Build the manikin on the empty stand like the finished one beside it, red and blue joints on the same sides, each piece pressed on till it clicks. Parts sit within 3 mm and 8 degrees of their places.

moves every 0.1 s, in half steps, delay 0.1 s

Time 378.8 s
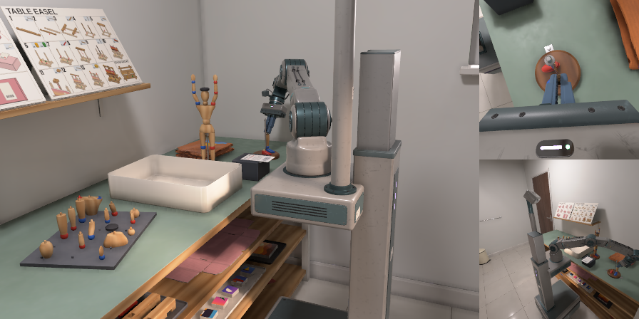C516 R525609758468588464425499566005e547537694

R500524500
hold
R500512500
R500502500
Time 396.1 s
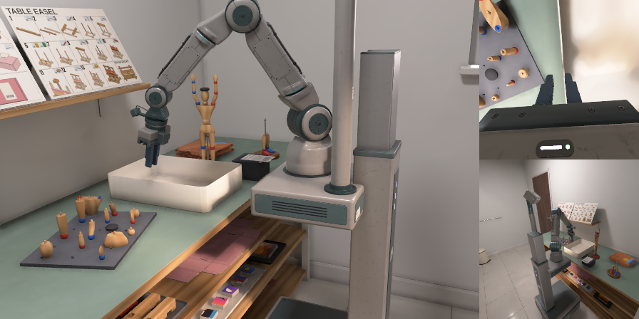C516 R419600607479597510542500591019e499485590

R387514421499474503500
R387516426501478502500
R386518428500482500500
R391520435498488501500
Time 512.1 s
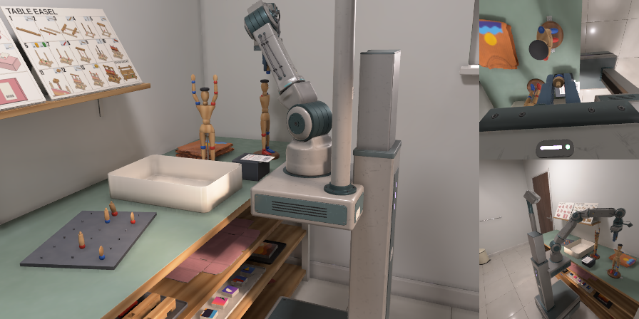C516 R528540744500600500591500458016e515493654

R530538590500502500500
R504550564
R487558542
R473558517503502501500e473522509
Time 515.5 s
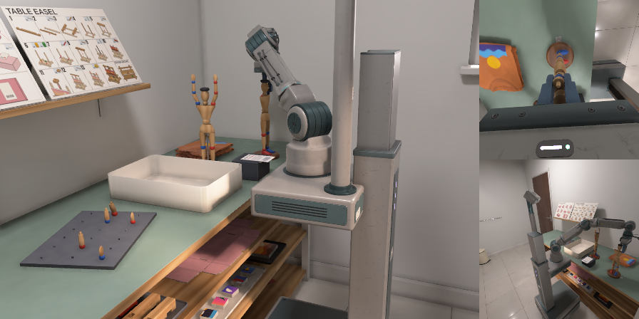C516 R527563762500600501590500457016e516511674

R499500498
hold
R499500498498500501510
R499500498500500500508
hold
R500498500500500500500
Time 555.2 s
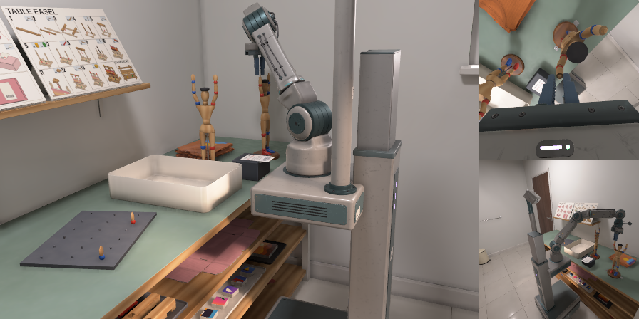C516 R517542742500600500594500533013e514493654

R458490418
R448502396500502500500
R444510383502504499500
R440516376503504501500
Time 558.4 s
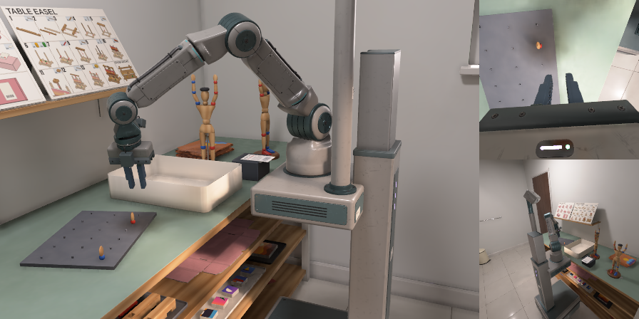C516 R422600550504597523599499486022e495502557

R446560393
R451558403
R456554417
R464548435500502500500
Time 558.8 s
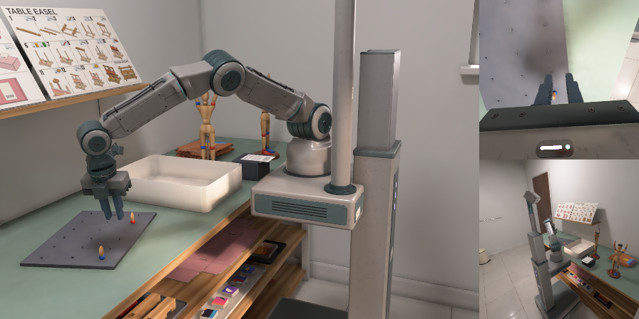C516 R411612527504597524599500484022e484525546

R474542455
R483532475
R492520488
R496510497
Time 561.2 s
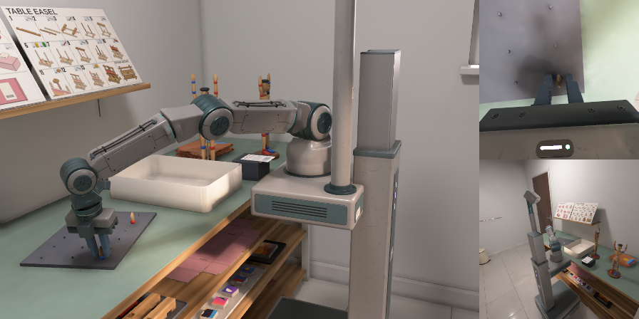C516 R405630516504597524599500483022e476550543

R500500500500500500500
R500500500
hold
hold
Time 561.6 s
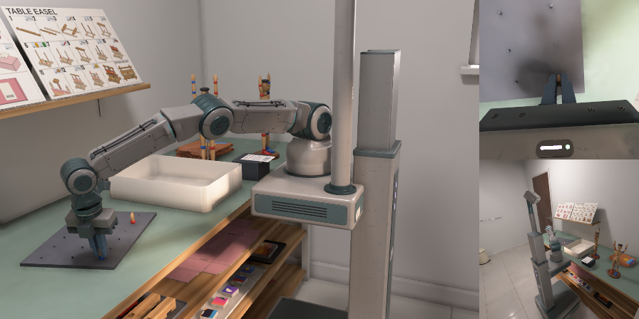C516 R404630516504597524599500484007e476550543

R500492500
R501482502
R506468513
R513460527
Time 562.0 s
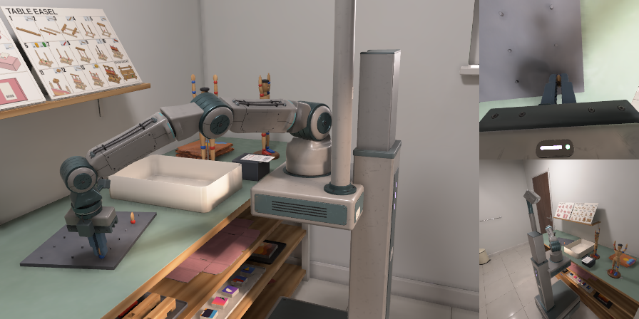C516 R405628516504597524599500484007e476548543

R523450549
R533444569
R545436589
R553434606500502500500
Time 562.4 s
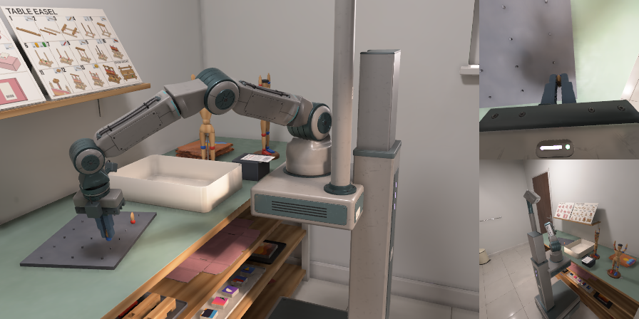C516 R409619525504597523599500484007e482530545

R558436616
R560438620502504499500
R559438623
R559440623502504499500
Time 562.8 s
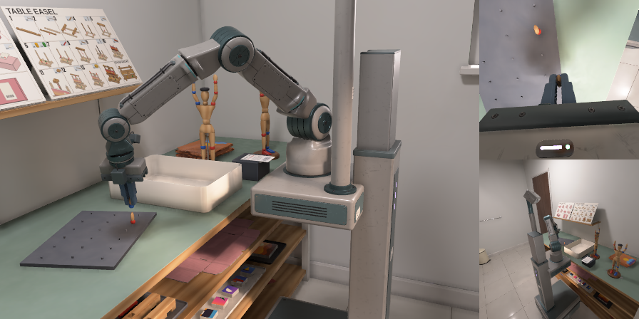C516 R421606548504597523598501483007e492506555

R560442624502506499500
R561442622502506499500e555434560
R559444623502506499500
R559444623501506497500
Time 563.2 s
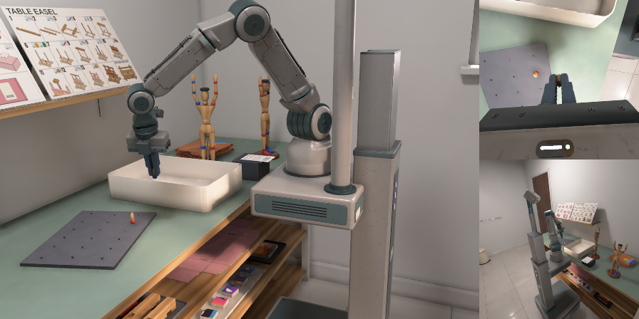C516 R433594574504597523598501480007e504489568

R560446624501506497500
R561446626502506499500
R560446624502506499500
R560448624500506500500
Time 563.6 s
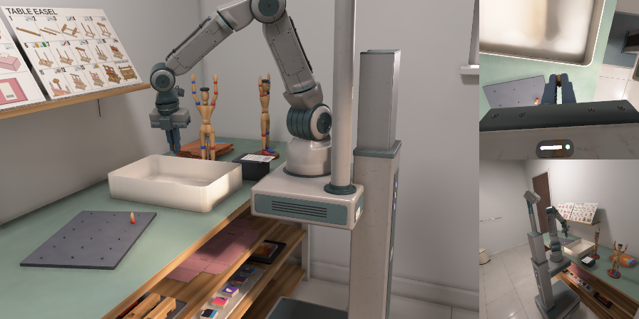C516 R446582599506597523597500476007e517478583

R560448624500506500500
R561450626502506499500
R560450624502506499500
R560450624502506499500
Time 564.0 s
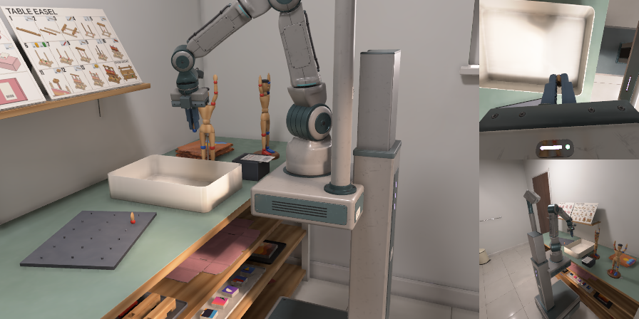C516 R459572625506597523596501472007e531472599

R561452626502506499500
R561452626502506499500
R560454624502506499500
R560454624502506499500
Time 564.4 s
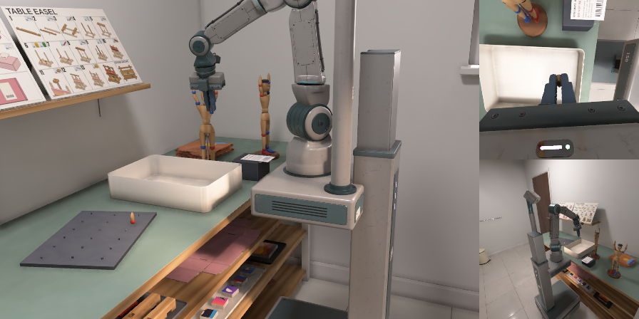C516 R472562652507597523595500468007e543471608

R561454626500506500500
R561456626500506500500
R561458626502506499500
R561458626502506499500e424508490
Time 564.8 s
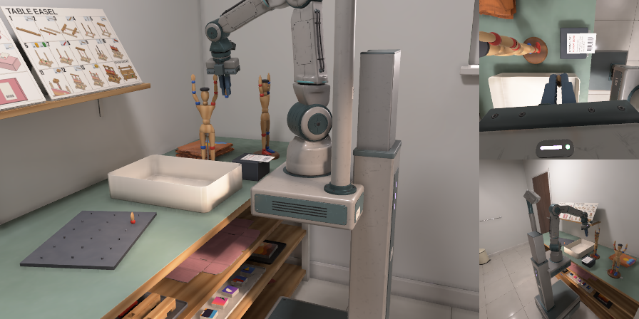C516 R485552678508597522593500464007e544471610

R561460626502506499500e397514498
R558460625502504499500
R562464630502504499500
R561466632500504500500
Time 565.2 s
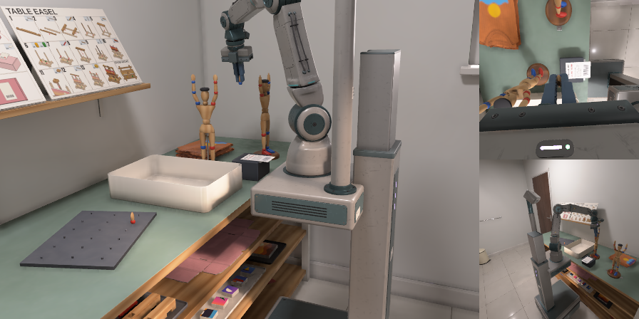C516 R498544704510597522592500460007e526474611

R562468630
R564472629500502500500
R567476630503504501500
R564480629
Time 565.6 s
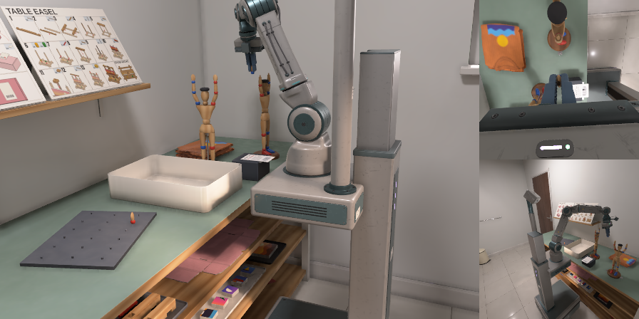C516 R511537731510597521591499458007e513482631

R559488618
R553496606
R543508581
R530518559
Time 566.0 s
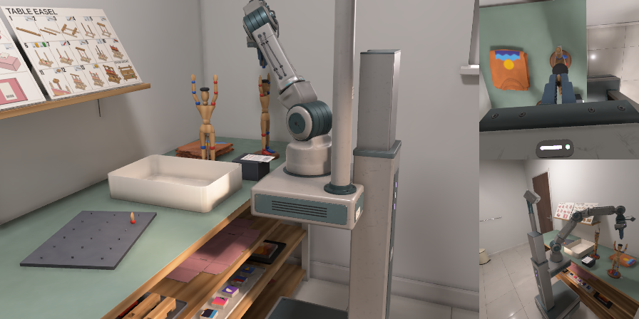C516 R524534756510597522590500457007e515495657

R517520532
R506516513500500500500
R501510502
hold
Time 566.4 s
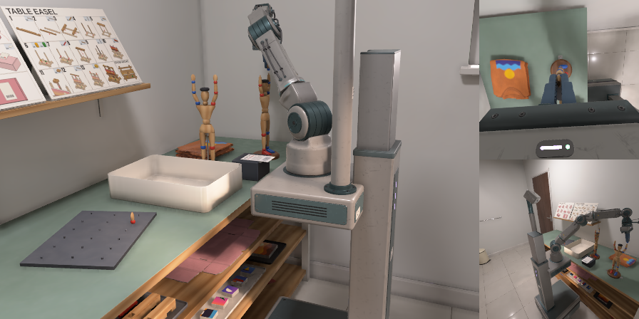C516 R528538764510597522590500456007e519501666

R500500500
hold
hold
R499502498
R499506498
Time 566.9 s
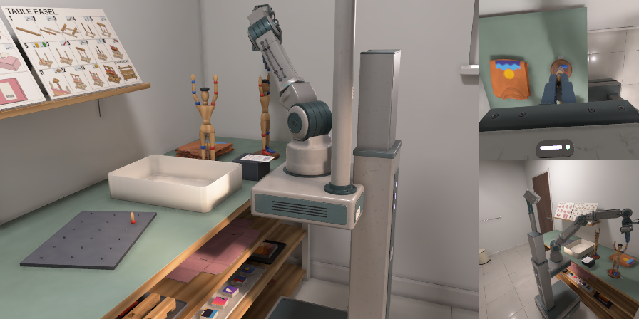C516 R528538764510597522590500456007e518501666

R500508500
R500510500
R500512500
R500516500
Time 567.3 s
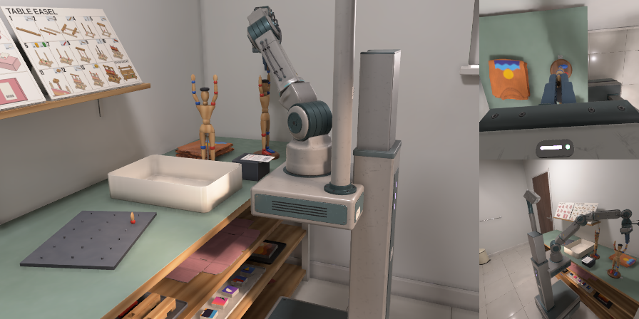C516 R528540764510597522590500457007e518501665

R500524500e488504494
R500528500e486504494
R497528499500500500500
R496526500
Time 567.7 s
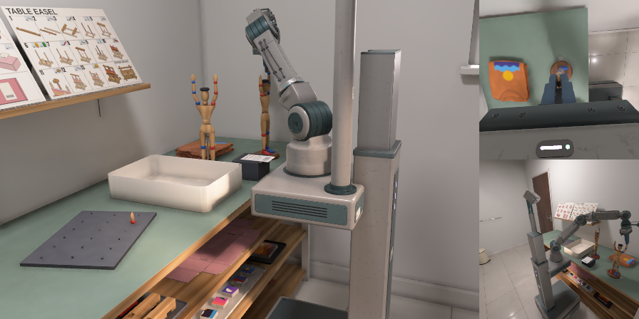C516 R529542764511597524590501456007e516500664

R497514499
R496504500
R498502501
hold
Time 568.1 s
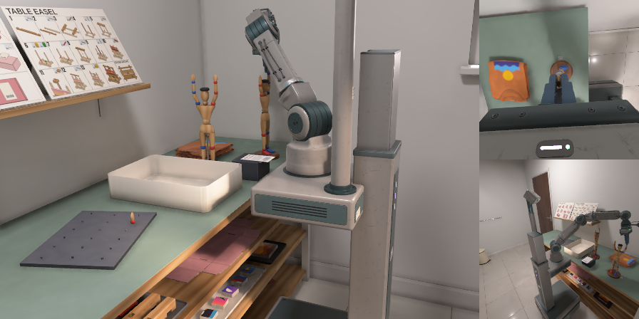C516 R528542764511597523590500457007e516500664

hold
hold
R498500501498500501510
R498500501498500501509
hold
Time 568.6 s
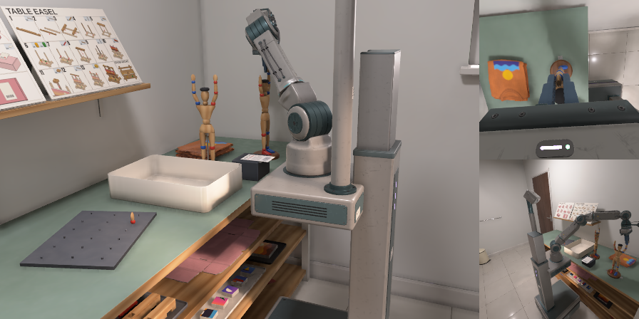C516 R528542764510597522590500457017e516501665

hold
R499496498
R497490495
R493478486
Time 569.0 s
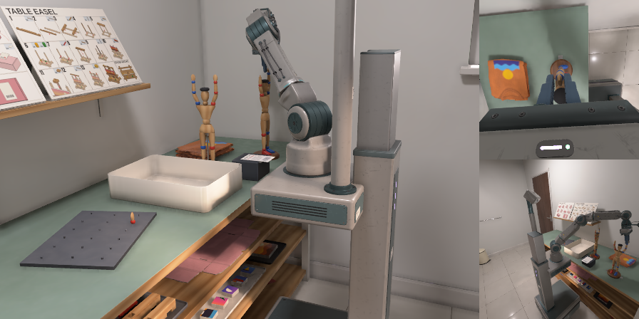C516 R528542764510597522590500457016e517501665

R486466471
R478454453
R466448434
R454448413
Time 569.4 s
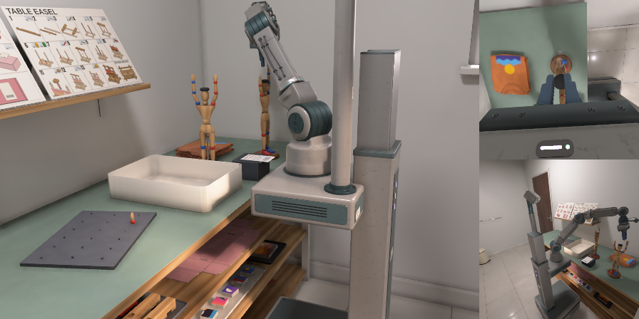C516 R524534757510597522590500456016e516497659

R444454396500498500500
R437466386500496500500
R434480381e503450381
R431496380499496498500e515456384
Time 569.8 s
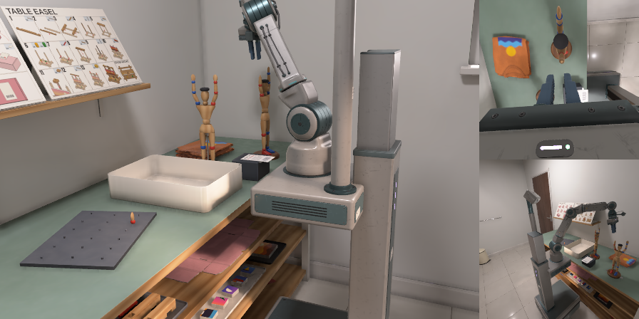C516 R512526735510597523591501458016e513485638

R429506379499496498500e535460392
R429516379500494500500e553464408
R431524380498494501500e568468425
R430530383497492499500
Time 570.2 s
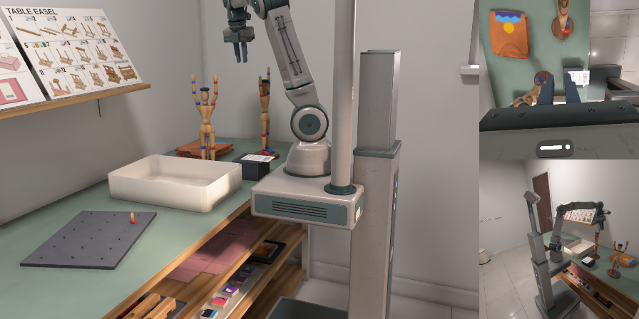C516 R498528710509597523592501461016e520476616

R431534384497492499500
R429540385500494500500
R431546384500494500500
R432550386498494501505
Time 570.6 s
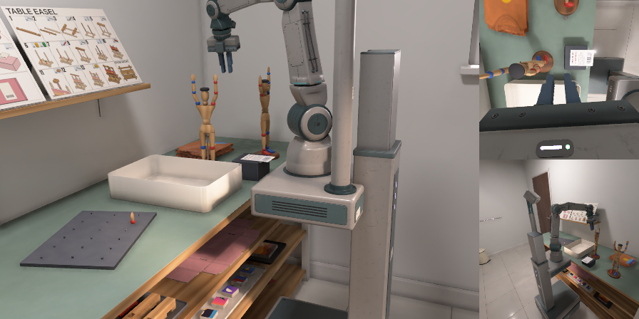C516 R483536686508597524594500466016e537472608

R433552388498494501500
R435554392498494501500
R433558392500492500500
R435560392500492500500
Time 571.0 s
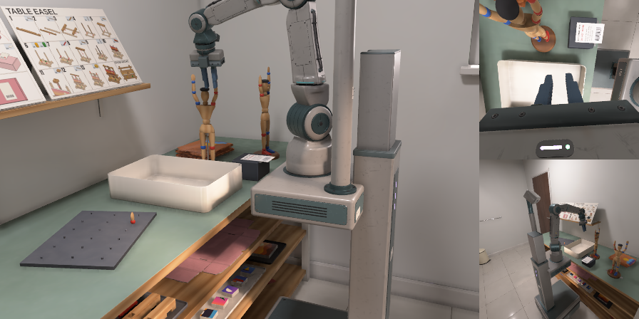C516 R469547663507597524595500470021e540471608

R435562392498494501500
R436564395498494501500
R435566398498494501500
R437570397500492500500e435520443
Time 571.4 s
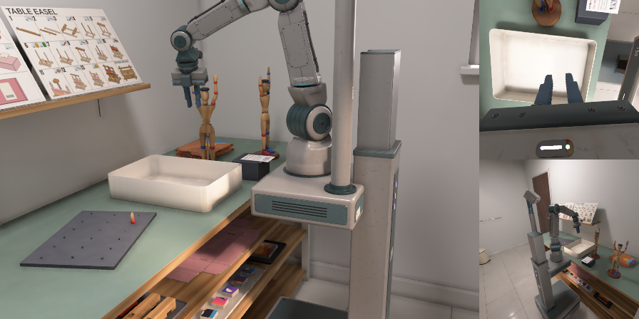C516 R455560640506597524597500475021e531472601

R438570399500492500500e432526437
R438572399498492501500e432532437
R437574401498494501500
R438576403498494501500
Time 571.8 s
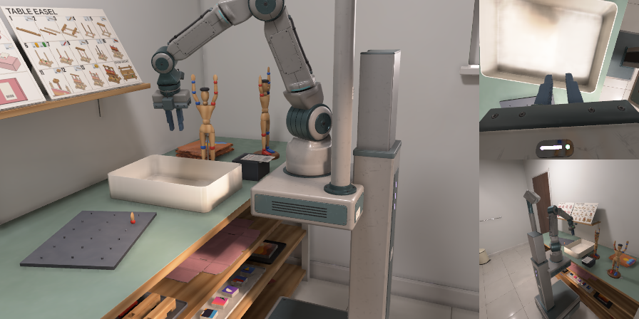C516 R442575619505597524598500480021e516478588

R440578402498494501500
R441580404499494503500
R442580406
R442584406500496500500
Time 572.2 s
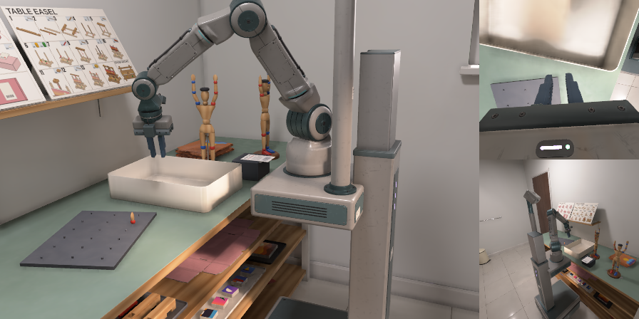C516 R429592598504597524599500484021e502488575

R442586408500496500500
R447584417
R455578429498498501500
R464570444
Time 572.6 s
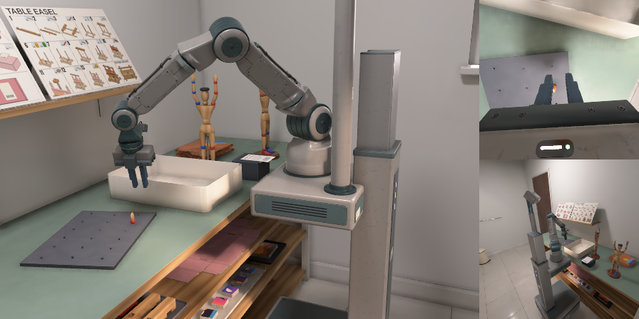C516 R417610580504597525599500486021e489503564

R473560458
R483544473
R491530486
R496516495
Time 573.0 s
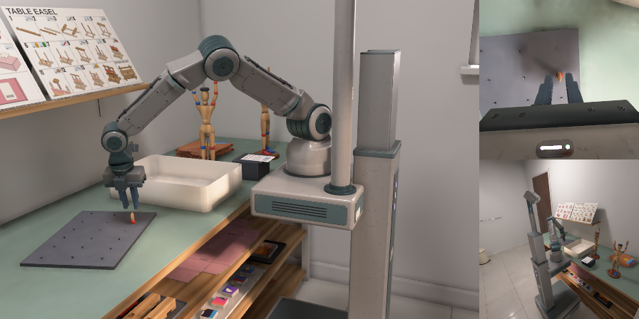C516 R412621572504597524599499487021e482514559

R500506500
hold
hold
hold
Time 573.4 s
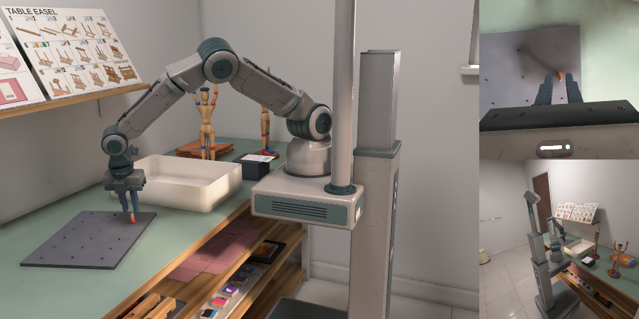C516 R412623571503597524599500487021e482515558

R500512500
R503524501
R503534501
R501534502
R500522500
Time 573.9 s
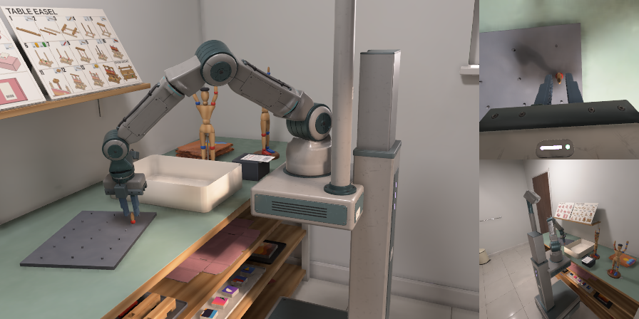C516 R412627571504597524599500487021e480517558

R500510500500500500479
hold
hold
hold
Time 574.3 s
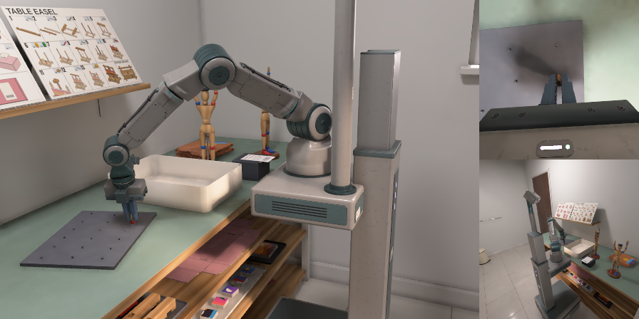C516 R412630571504597524599500487007e479519557

R500498500
R500492500
R501482502
R507466510
R515454522
